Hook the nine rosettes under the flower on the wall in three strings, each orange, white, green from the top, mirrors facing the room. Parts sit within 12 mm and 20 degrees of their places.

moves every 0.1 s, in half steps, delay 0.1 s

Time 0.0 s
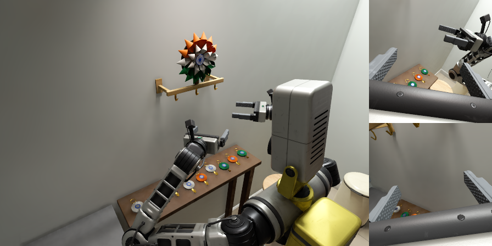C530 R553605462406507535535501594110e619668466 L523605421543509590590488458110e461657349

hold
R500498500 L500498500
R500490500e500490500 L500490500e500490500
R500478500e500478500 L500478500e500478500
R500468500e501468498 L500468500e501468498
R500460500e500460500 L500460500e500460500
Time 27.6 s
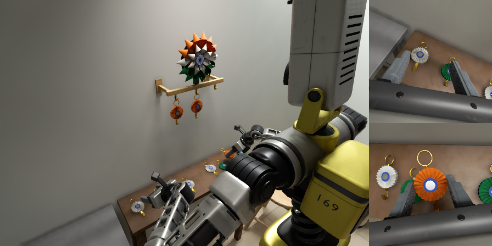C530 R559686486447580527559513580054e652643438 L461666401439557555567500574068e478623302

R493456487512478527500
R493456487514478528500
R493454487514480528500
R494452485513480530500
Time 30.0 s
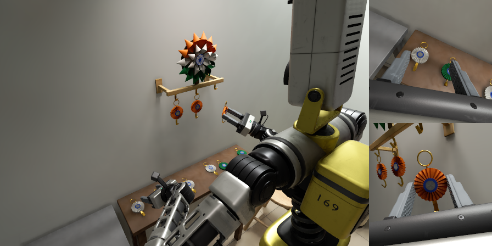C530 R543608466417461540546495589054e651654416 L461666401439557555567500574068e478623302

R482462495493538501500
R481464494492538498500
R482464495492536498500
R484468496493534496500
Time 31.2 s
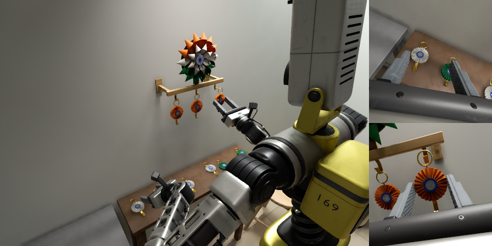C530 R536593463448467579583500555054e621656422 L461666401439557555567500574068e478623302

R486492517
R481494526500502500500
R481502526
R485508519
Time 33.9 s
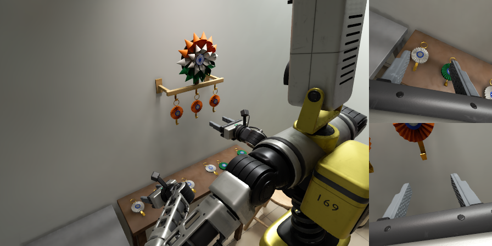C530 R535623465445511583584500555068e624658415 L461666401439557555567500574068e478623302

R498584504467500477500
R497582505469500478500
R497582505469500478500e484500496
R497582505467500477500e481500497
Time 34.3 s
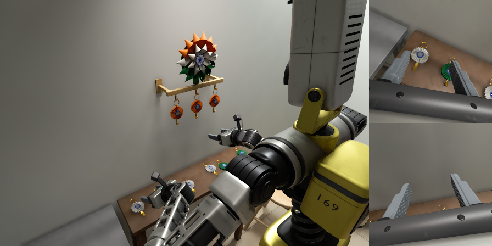C530 R535641466449539577583500555068e622659415 L461666401439557555567500574068e478623302

R497584505467500477500e479498500
R496582507468500480500e479498505
R496582507468500480500e477496508 L500500500
R496582507467498477500e474494511
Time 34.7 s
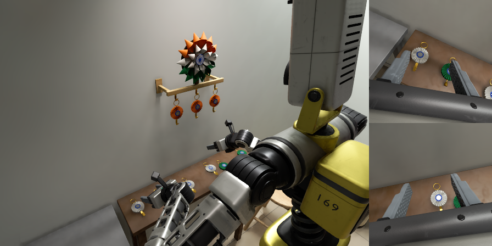C530 R534661467459566562583500555068e617658415 L461666401439557555567500574068e478623302

R496582507467498477500
R497582505469500478500
R496578507470500479500
R494572506471500482500
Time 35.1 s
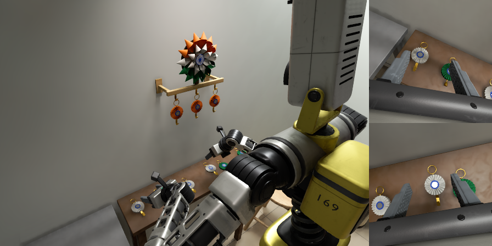C530 R533676468469583546583500556068e612657417 L461666401439557555567500574068e478623302

R497558505476500485500
R499542502483500489500e477492505
R500522500
hold
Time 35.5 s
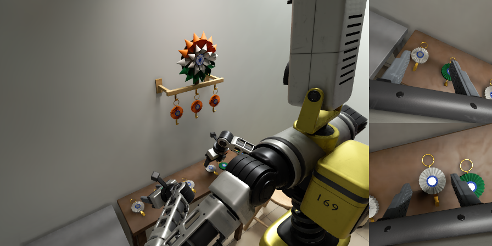C530 R532689470479593531583500556068e606654421 L461666401439557555567500574068e478623302

R500500500500500500500
hold
R500502500
R500518504
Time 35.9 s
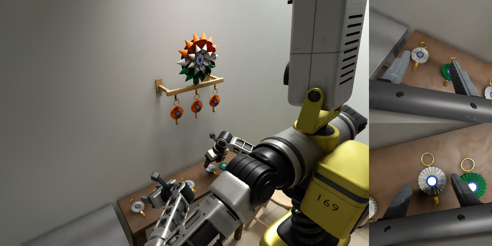C530 R532690469480593530583500556068e606654420 L461666401439557555567500574068e478623302

R499534506
R500536504
R499530502
R500518500
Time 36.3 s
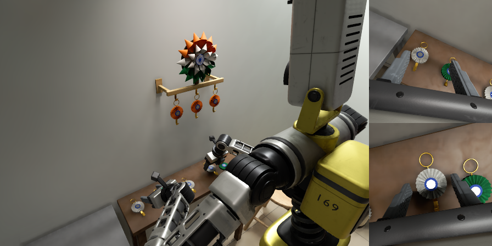C530 R532695470480593530583500556068e606654420 L461666401439557555567500574068e478623302

R500508500
hold
hold
R500500500500498500483
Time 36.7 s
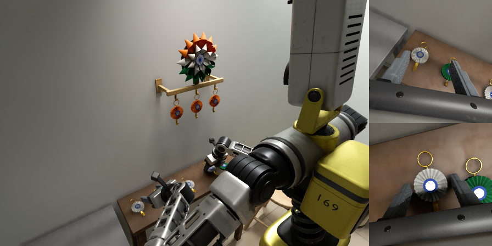C530 R532698470480593530583500556068e607654420 L461666401439557555567500574068e478623302

hold
R500500500500500500500
hold
hold
R500500500500500500495
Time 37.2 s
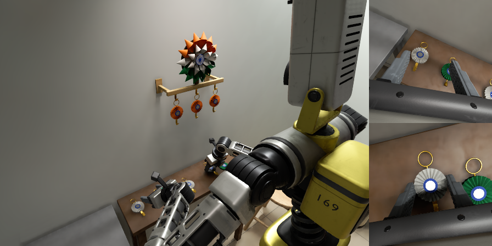C530 R532698470480593530583500556054e607654420 L461666401439557555567500574068e478623302

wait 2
R501486498505500503500
R502470496513500509500
R504454493522500514500
R505444491527500517500e537516470
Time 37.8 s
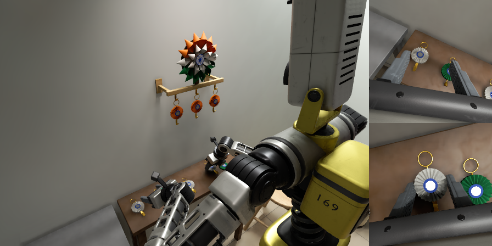C530 R533692470474589538583500556054e611656418 L461666401439557555567500574068e478623302

R507436488530500521500
R507432488531500522500
R507430488533502523500
R507432488533502523500
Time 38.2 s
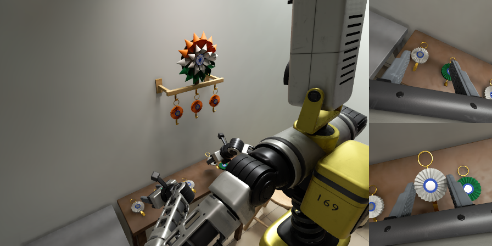C530 R534680467463575554583500556054e618658413 L461666401439557555567500574068e478623302

R507432488533500523500e537508475
R506430489534500521500e534506475
R508430490534500521500e530502478
R506430489531500522500
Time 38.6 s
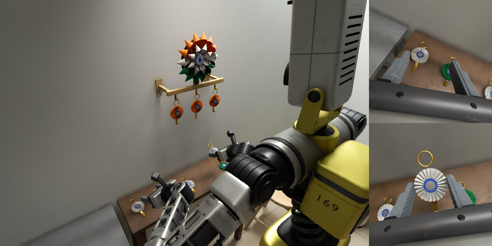C530 R535665465453553571583499556054e626660408 L461666401439557555567500574068e478623302

R505432491531500522500
R504430493533500523500
R504430493533500523500
R504430493533500523500
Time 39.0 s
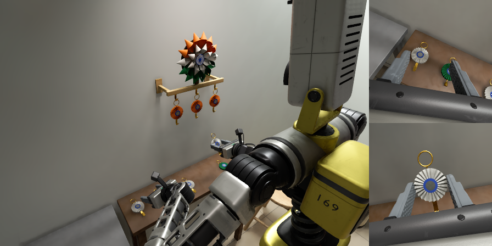C530 R536650463447526580583500556054e632660405 L461666401439557555567500574068e478623302

R503430495533502523500
R502430496533502523500
R498430499533500523500
R496432503534500521500
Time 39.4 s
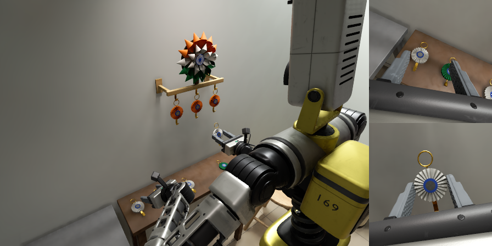C530 R537635462445497584584500555054e634660403 L461666401439557555567500574068e478623302

R492434510532500520500
R490440515530500521500
R489456519523500517500
R488474518517500511500
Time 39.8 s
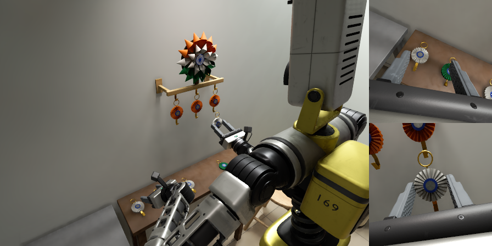C530 R535621464448470580584500555054e632660407 L461666401439557555567500574068e478623302

R485490524
R484500525504500502500
R488510518
R494516511
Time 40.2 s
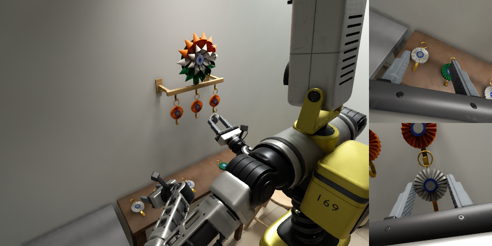C530 R532620469449464578584500555054e628659413 L461666401439557555567500574068e478623302

R498520504
R501518498
R501512498
hold
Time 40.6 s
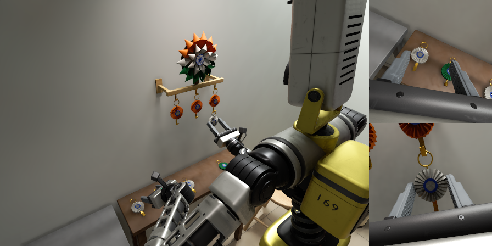C530 R532623469449464578584500555054e629659413 L461666401439557555567500574068e478623302

hold
R500500500500500500514
hold
hold
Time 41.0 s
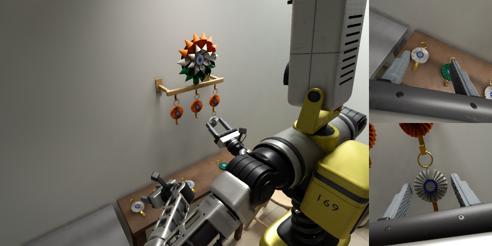C530 R532624469449464578584500555068e629659413 L461666401439557555567500574068e478623302

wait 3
R515506490493502496500 L496506503497502496500
R532514483486502492500 L491514504493502492500
R551530487479502488500 L485522506488504489500
R564544496473504483500 L479528509484506487500
